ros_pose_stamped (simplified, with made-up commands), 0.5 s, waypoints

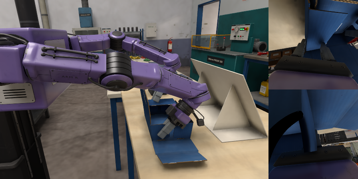R 507 -96 33, -66 -4 -75, 5 -100 0, 6. L 525 124 91, -47 -29 -83, 0 -94 33, 52. Base. Camera 372 -675 413, 6 95 -31, 100 -7 -4
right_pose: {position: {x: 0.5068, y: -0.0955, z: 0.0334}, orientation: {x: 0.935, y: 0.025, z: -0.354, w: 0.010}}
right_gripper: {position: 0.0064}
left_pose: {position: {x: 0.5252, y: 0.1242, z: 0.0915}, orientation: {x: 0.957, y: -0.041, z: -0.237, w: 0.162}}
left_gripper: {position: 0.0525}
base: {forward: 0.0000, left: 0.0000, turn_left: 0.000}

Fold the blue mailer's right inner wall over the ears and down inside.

right_pose: {position: {x: 0.5046, y: -0.0962, z: 0.0306}, orientation: {x: 0.932, y: 0.025, z: -0.361, w: 0.010}}
right_gripper: {position: 0.0040}
left_pose: {position: {x: 0.5267, y: 0.1245, z: 0.0510}, orientation: {x: 0.969, y: -0.008, z: -0.244, w: 0.034}}
left_gripper: {position: 0.0523}
base: {forward: -0.0001, left: 0.0000, turn_left: 0.000}
